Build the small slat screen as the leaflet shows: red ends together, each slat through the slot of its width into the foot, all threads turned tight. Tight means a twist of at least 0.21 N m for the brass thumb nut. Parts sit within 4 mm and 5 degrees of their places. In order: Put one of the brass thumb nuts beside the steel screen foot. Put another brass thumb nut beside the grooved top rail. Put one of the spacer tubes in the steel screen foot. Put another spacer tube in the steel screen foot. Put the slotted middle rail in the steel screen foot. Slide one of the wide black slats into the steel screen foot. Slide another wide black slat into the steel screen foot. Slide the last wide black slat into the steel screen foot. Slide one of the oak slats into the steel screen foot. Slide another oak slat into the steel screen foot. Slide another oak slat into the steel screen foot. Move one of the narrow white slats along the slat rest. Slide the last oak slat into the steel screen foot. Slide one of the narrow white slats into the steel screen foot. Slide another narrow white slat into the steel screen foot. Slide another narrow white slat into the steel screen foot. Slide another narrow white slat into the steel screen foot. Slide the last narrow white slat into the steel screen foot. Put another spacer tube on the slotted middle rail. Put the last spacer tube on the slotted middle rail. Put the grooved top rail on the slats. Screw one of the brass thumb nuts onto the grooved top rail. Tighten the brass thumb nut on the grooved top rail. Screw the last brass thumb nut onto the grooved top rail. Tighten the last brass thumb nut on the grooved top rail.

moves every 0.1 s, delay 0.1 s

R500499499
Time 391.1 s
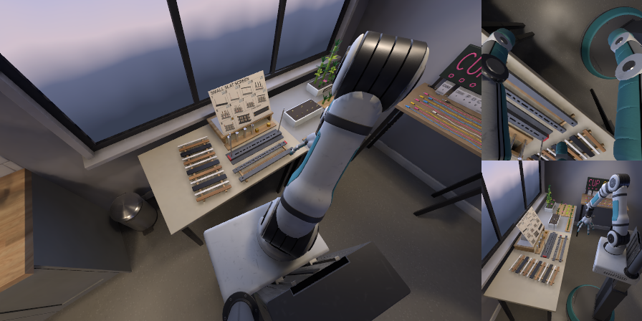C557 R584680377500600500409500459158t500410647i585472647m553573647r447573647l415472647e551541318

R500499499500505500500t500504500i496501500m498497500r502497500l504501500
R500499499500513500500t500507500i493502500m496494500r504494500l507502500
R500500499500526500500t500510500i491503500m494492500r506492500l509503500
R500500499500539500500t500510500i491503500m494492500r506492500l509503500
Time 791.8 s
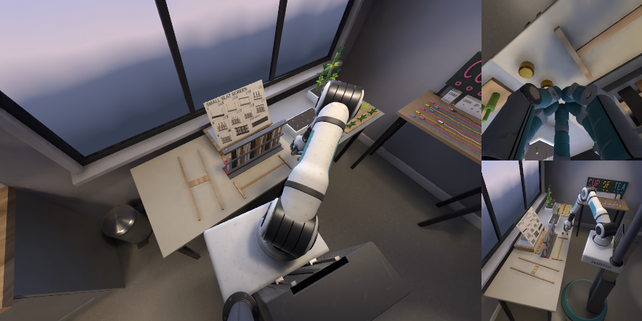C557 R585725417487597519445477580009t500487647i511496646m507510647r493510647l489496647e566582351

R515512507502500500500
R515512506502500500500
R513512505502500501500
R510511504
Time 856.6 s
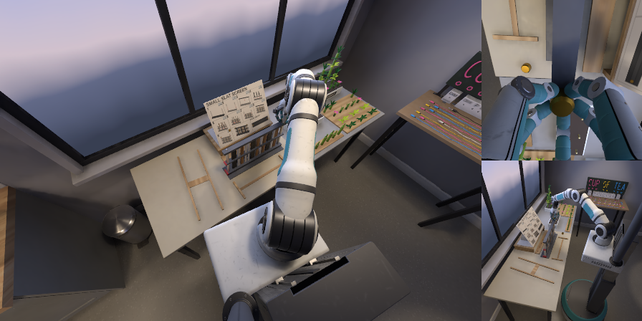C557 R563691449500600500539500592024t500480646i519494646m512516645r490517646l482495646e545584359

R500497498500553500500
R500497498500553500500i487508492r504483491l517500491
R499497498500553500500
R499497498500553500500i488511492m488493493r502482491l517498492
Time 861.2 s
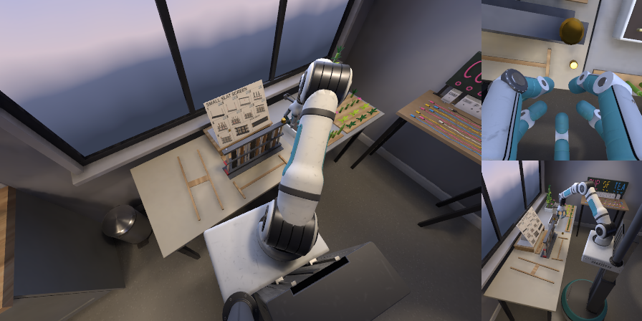C557 R574681433500600501598500480040t500471646i526492646m516522646r484522646l474491646e550565348

R516520484500485500500t500499501m501502501r499502501
R514528492500485499500i503499501
R511538499500484499500m501501501
R508543505500484500500
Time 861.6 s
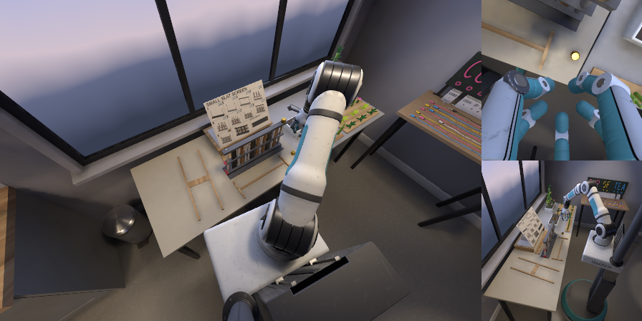C557 R583690424500600500600500507039t500472647i526492647m516522646r484522646l474492647e555567347

R506546509500485500500
R506548510500485500500
R506548510501484500500
R506548509501484500500
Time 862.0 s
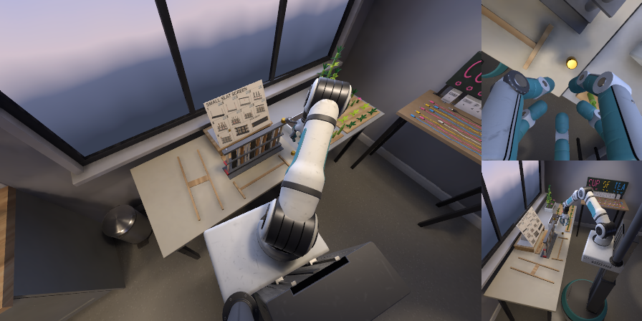C557 R586711428499600499595501531040t500472647i526491646m516523647r484523647l474492647e559583355

R505548508501485499500
R504546507501485499500
R502536504501488500500
R500525501501492500500
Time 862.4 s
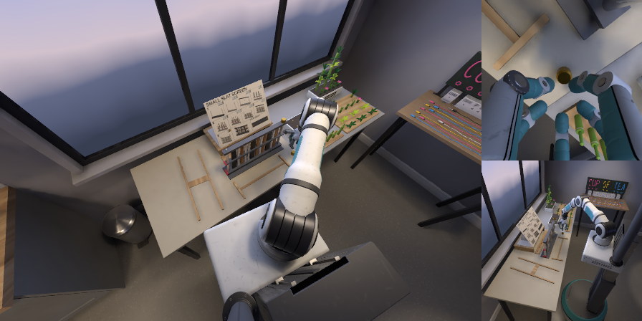C557 R589733432500600499585500553040t500472647i526491646m516523647r484523647l474492647e561603360

R500512499
hold
hold
R499499499500500500500
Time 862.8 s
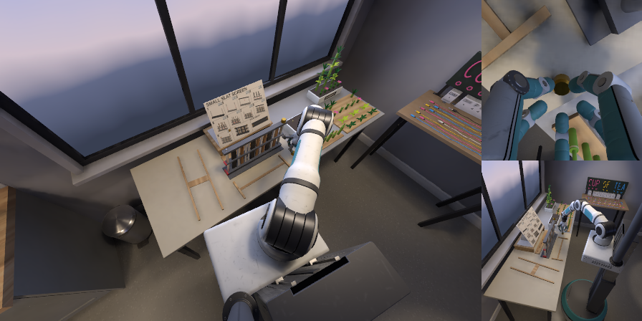C557 R589740433500600500581500559040t500472647i526491646m516523647r484523647l474492647e561610361

R499499499
R499499499
R499503499
R499509499500499500500
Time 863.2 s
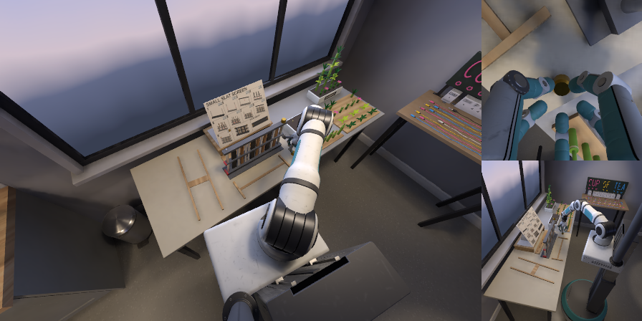C557 R589740433500600500581500559040t500472647i526491646m516523647r484523647l474492647e561610361

R499515499
R499519499
R500516499
R500510499
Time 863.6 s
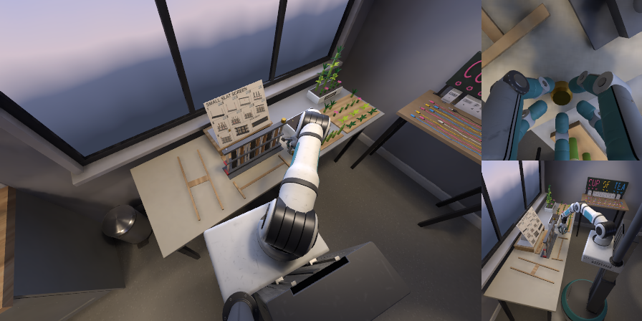C557 R589747433500600500580501560040t500472647i526491646m516523647r484523647l474492647e561617361

R500504499
hold
hold
Rt500503500i499500500m499499500r501498500l502501500
Rt500506500i496501500m497496500r503496500l505502500
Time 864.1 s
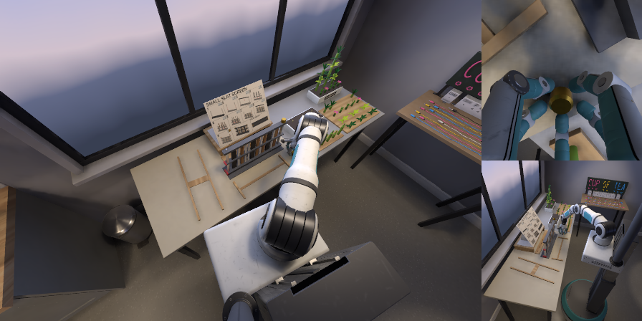C557 R589750433500600500580500560040t500472647i526491646m516523647r484523647l474492647e561620361

Rt500506500r503496500l505502500
Rt500506500i496502500m497496500r503495500l506502500
Ri496502500m497496500r503496500
Rt500501500i496502500m498496500
